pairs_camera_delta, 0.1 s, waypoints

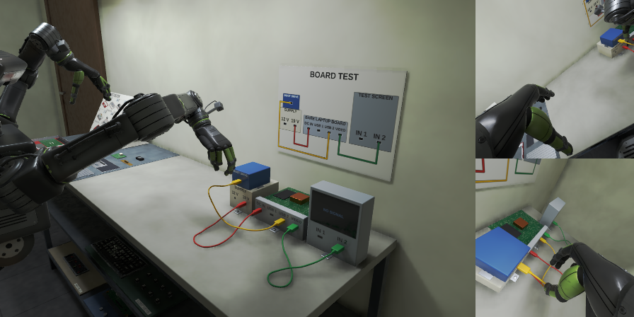R -47 31 1033, 8 94 34, 71 19 -68, 38, tips 15 20 124, 23 73 126, 7 73 125, -10 40 64, -21 38 57. L -494 -200 1136, 0 95 31, -75 21 -63, 96, tips 15 12 123, 21 -106 124, 4 -106 125, -13 -107 122, -28 -104 102. Base. Camera 521, 0 -95 -31

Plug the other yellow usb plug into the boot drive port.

R: position x=-50 y=+6 z=-51 rotation rx=-0.2 ry=+0.0 rz=+0.3 grip=-1 thumb thumb_x=+0 thumb_y=+1 thumb_z=+0 index index_x=+0 index_y=+0 index_z=+0 middle middle_x=+0 middle_y=+0 middle_z=+0 ring ring_x=+0 ring_y=+0 ring_z=+1 little little_x=+0 little_y=+0 little_z=+0 | L: position x=+1 y=+0 z=+1 rotation rx=+0.1 ry=+0.0 rz=+0.0 | base forward=+0 left=+0 turn_left=+0.0
